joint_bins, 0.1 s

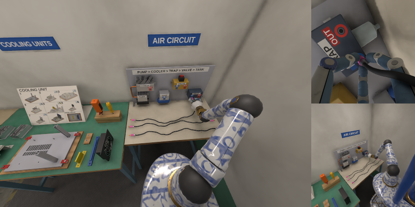R joints 51 54 22 110 -35 -49 -126, 654 -248 89, 96 -6 -28, -9 86 -50, 15, tips 0 -15 147, 13 7 147, -14 8 147. Torso joints 561. Base. Camera 20 144 736, 69 -6 -72, -9 -100 0

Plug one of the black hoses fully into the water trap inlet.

128 128 128 128 128 128 128 21 128 125 128 126 127 128 128 128 128 128 128 128 128
